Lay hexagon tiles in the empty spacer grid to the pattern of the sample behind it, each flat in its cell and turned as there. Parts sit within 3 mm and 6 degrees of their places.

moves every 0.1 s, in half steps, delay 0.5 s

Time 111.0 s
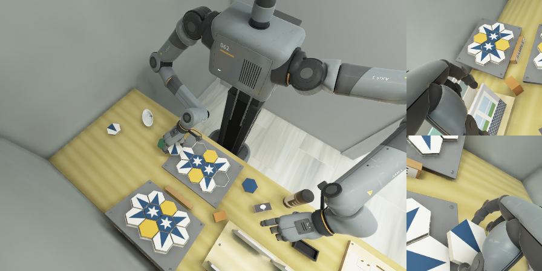C562 R479717349500600500408500462040t516509619i527586620m506545564r487542557e458668439 L571666260494600500597506524053t517500624i528406625m506456575r487460567e647582326

R517510504
R506504501
hold
hold
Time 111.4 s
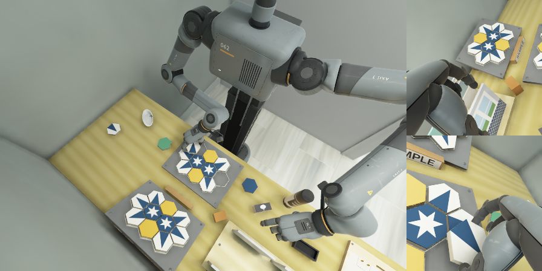C562 R501718352500600500405500470040t516509619i527586620m506545564r487542557e472676432 L571666260494600500597506524053t517500624i528406625m506456575r487460567e647582326

R503500501497500507500
R505502504492502514500
R505508504491502515500
R504514502494500513500e513506501
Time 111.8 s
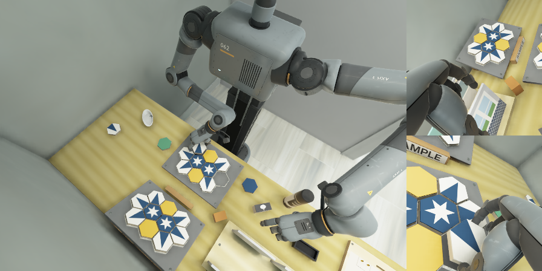C562 R506720353499600500404500472040t517509619i527586620m506545564r486543557e476678431 L571666260494600500597506524053t517500624i528406625m506456575r487460567e647582326

R500516500e517508508
R500514500e516506511
R500508500
hold
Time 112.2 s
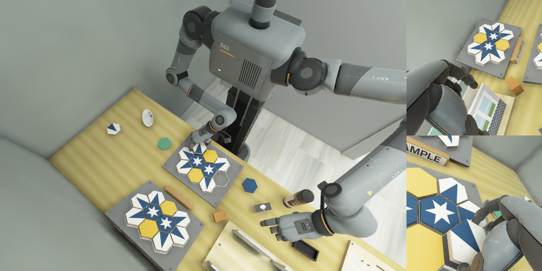C562 R506720353495600498404494472040t517509619i527586620m506545564r486543557e476678430 L571666260494600500597506524053t517500624i528406625m506456575r487460567e647582326

hold
R500500500t500503499i499495500
R500498500500502500500t500499500i500499500e513504509
R500494500t500499502i500501502e517506513
